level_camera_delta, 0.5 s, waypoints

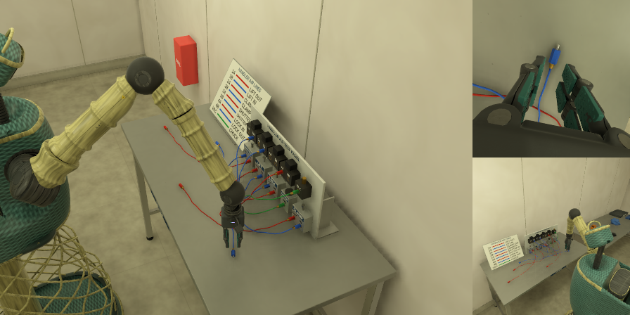R -12 1310 1192, 0 100 0, -100 0 -2, 29. Base. Camera 1368, 0 61 79, 100 0 0

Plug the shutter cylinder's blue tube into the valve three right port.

R500539500500502500500 B500500500
